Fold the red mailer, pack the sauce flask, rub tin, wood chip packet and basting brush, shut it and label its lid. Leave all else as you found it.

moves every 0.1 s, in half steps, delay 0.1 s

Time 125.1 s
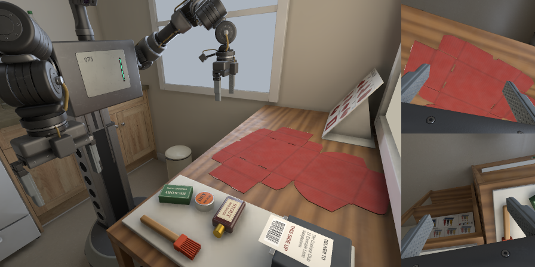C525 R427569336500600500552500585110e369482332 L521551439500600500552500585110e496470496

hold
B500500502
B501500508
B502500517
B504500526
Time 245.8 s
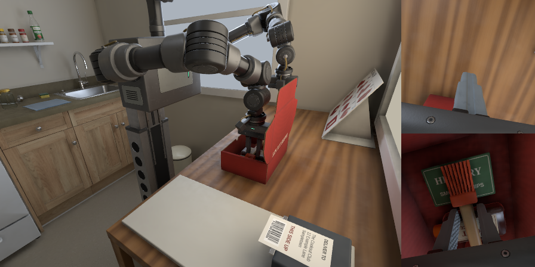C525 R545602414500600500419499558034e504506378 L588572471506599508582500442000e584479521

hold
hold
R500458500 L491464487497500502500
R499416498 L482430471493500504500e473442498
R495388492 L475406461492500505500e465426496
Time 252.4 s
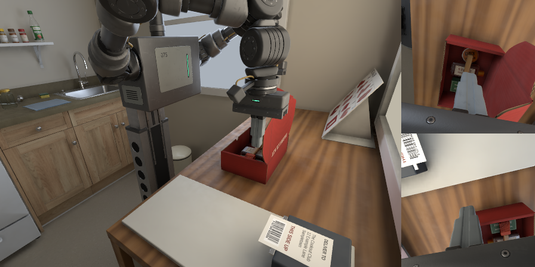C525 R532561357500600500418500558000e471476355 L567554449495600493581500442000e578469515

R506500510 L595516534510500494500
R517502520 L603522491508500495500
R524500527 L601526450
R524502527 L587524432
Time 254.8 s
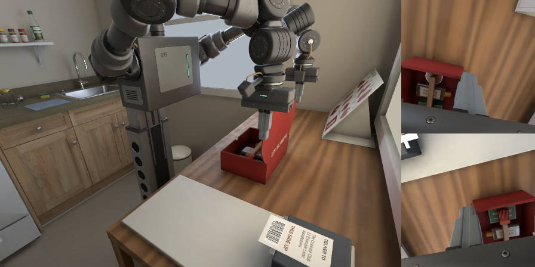C525 R538561366500600500419500558000e478477360 L593561443500600500582500442000e577475501

R484500527 L468498506
R484498531 L464498504
R485498536503500501500e489484502 L460498504499500503500
R485498543510500508500e504478517 L453498501505500511500
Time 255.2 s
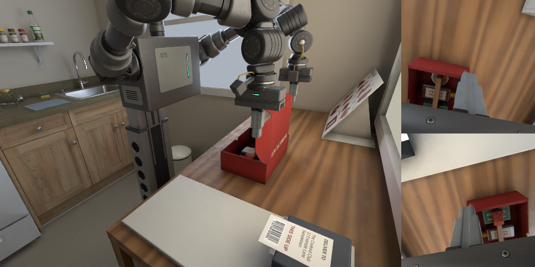C525 R534561371499600499419500558000e476475359 L587561446501600501582500442000e577473504

R485500547515500516500e522486527 L448500497511500521500
R493500552518500524500 L450500489517500527500
R503500553520500528500 L451500479518500529500
R513500554523500528500e566508560 L453500471521500529500e463508417
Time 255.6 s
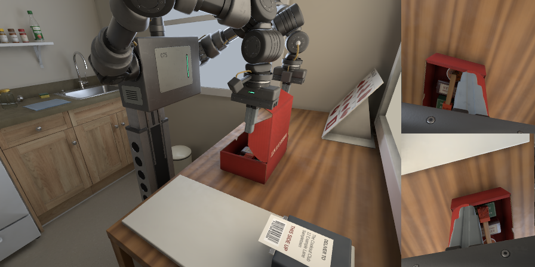C525 R531561379490599507419488558000e479474363 L579561445490599508581513443000e576474499

R519500552522500527500e568506573 L457500466518500529500e454504409
R520498539514500517500 L470498467512500519500
R518498524 L484498475
R512498511 L494498487
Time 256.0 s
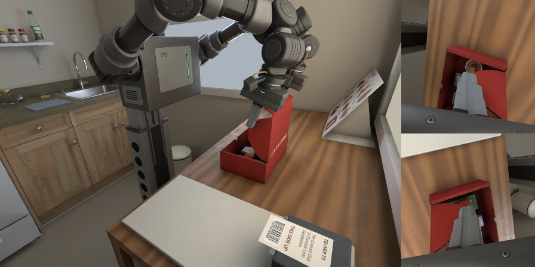C525 R535561388472594519423466555000e492475376 L571561439473594520577534446000e568475484

hold
hold
R494506509496498493500 L488506500495502492500
R484514515488498484500 L480514506489502483500
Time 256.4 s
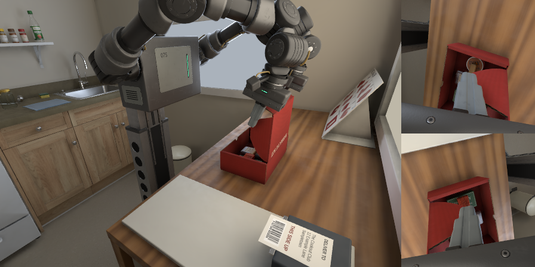C525 R536561389473594520424466555000e492475375 L571561438472594519577534446000e568475484

R477520519483498477500 L471520511485502476500
R476524522480498472500 L470524512483502473500
R478528521479498471500 L470528512481502470500
R478530521478500469500 L470530512478502469500
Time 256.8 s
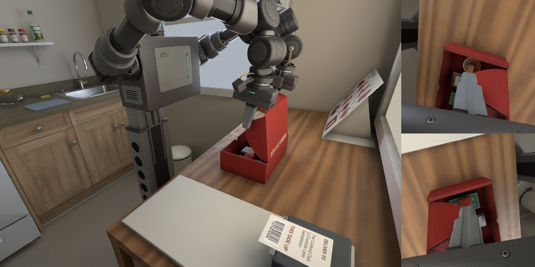C525 R531564393488599509420485558000e482475365 L566564442488599509581515443000e575475496

R480532520478500469500 L471534511478500469500
R481534519479500471500 L473534510479500471500
R480536520481498474500e506500506 L473536510483500473500
R480538520483498477500 L473538510486502478500
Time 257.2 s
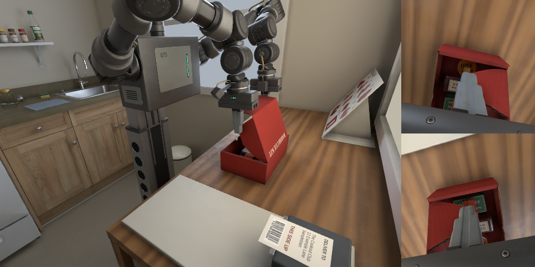C525 R526570396509599494419511558000e480476362 L561570445509599493581489443000e577476500

R477540524 L470540512491502487500e493510474
R472540527497500495500 L465542515
R472544527 L465544515
R474546526 L465546515
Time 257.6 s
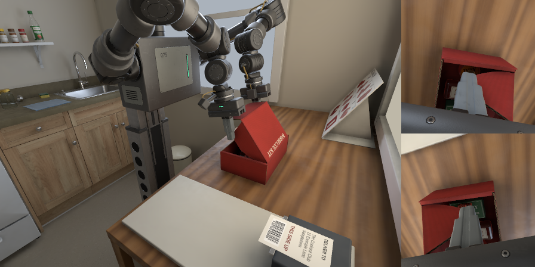C525 R521578400517598489421521557000e483479363 L556578449517598488580479443000e577479497

R477546524 L468546513
R480542520 L471544511
R485520502 L481534512
R494496483 L491524513
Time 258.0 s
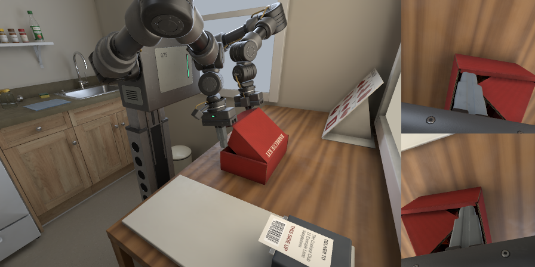C525 R516586403517598489420521557000e486484363 L551586452517598488580479443000e578484493

R524486459 L499514510
R551496453
R541514471e501514494
R510528496 L499498506501500502500
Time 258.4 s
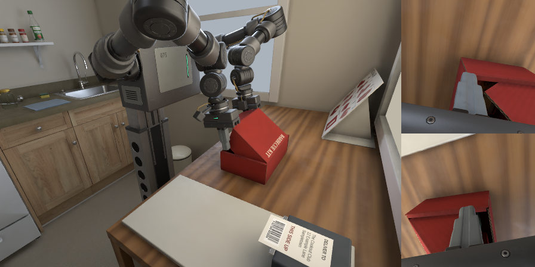C525 R522585396517598489420520557000e483486360 L550589453517598488580479443000e578487492

R489528509 L476478525508500512500
R489522509 L448456541516500521500
R494520506 L427446527520500528500e485452510
R493524504 L419452499521500529500
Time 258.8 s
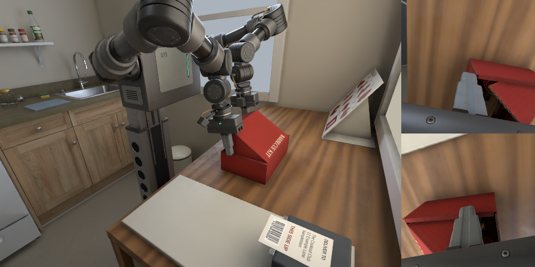C525 R521589397517598488420521557000e485488360 L546585457510599492581487442000e578483495

R495524503 L420468463521500529500
L427482437520500528500
L441492419516500521500
L453494416508500512500
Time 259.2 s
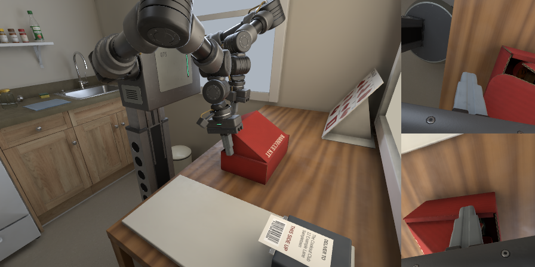C525 R521590397519598488421522557000e485488360 L530578453491599506581511442000e573480488

L473498443503500505500
L491498475
L502500496
hold
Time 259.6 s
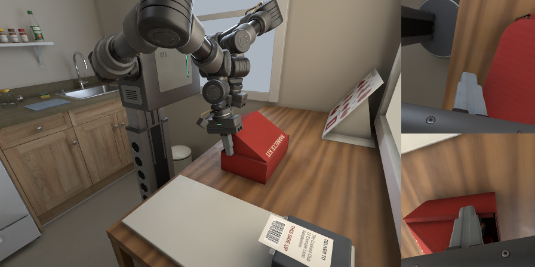C525 R521590397519598488421522557000e485488360 L523577441486598511580518443000e568482479

hold
hold
hold
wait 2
L508502495
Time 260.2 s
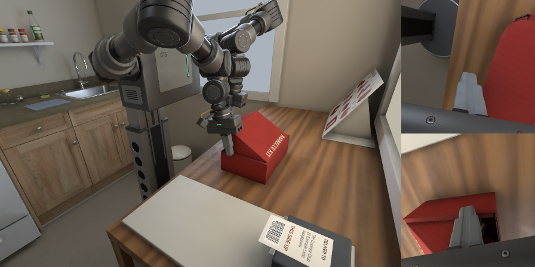C525 R521590397519598488421522557000e485488360 L524577442486598510580517443000e568482479

L515506490
L517518486498500497500
L519528485496500493500e496508490
L519534485491500489500
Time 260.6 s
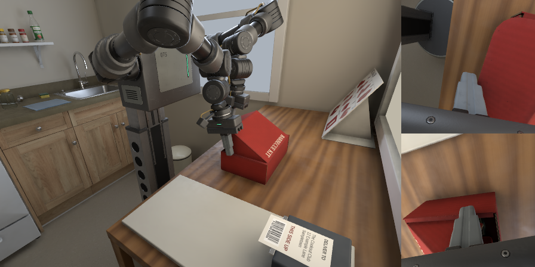C525 R521590397519598488421522557000e485488360 L526580440488599509580515442000e568483478

L523532483489500486500
L524528482486500483500
L526526481487500480500
L526520481485500476500
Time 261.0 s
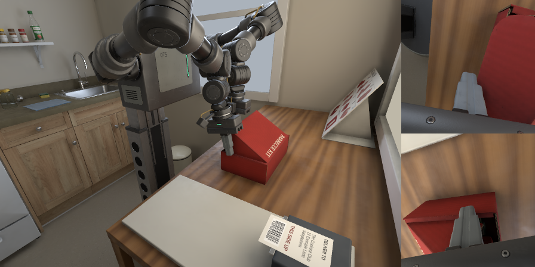C525 R521590397519598488421522557000e485488360 L531586436499600500581501442000e567485475

L526516481483500477500
L526510481483500477500
L524508482485500481500
L516514488491500487500
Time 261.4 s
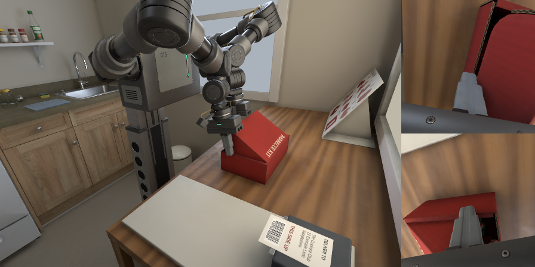C525 R521590397519598488421522557000e485488360 L535589433514598489580482442000e564486472

L508520495
L503518498
hold
hold
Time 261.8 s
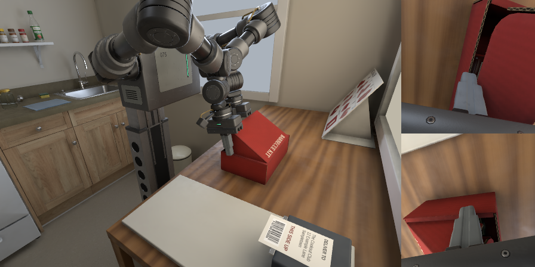C525 R521590397519597488421522557000e485489360 L536590433517598487579479443000e563487471

R493478497500500504500
R494432490502500506500
R507398481508500512500e451420498
R521392477513500520500
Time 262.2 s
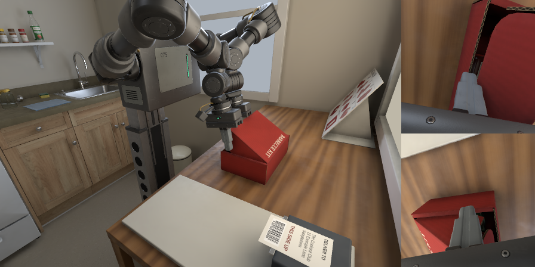C525 R520582396516598489421520557000e483484360 L536590433517598488579479443000e563486471

R536406479518500524500
R545426488518500524500
R548470519
R543516549504500507500
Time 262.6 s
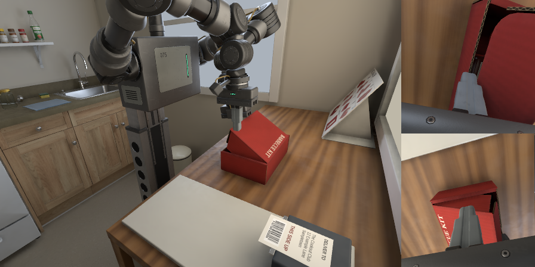C525 R528564394501600500419501559000e478472363 L536590433517598488579479443000e563486471

R524550549
R506560525
R491554508
R486540504e507520496
